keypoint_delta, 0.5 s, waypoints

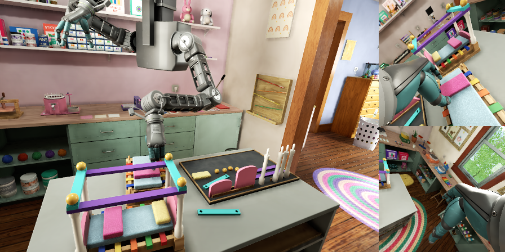R -448 -10 867, 0 100 0, -56 0 -83, 96, tips 15 -12 123, 21 106 124, 4 106 125, -13 107 122. L -109 374 640, 0 100 0, -29 0 96, 35, tips 15 -12 124, 15 -81 125, 6 -43 74, -10 -40 65. Base. Camera 507, 2 34 94, 100 -6 0

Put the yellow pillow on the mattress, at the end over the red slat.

R500500500 L654530584494499506502501499t500500500i500500500m500500500r500500500 B500500500
